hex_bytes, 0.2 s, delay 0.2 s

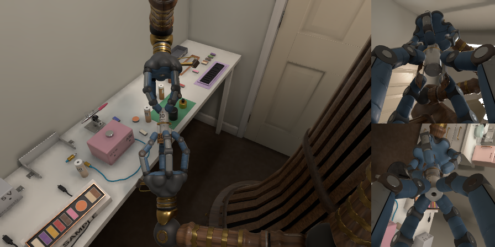R -57 483 535, 6 57 -82, -74 -53 -42, 19, tips 0 -19 177, 20 0 178, 0 20 177, -19 0 178. L -51 537 458, -7 -58 82, -97 -14 -18, 38, tips 0 28 178, 29 0 178, 0 -29 178, -28 0 178. Base. Camera 1548, 2 72 69, 100 -3 0

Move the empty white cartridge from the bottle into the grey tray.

7FC800690800800800FA6800800800800800800800800800800800800800800800800800800E21800800800800800800800800800800800800800800800
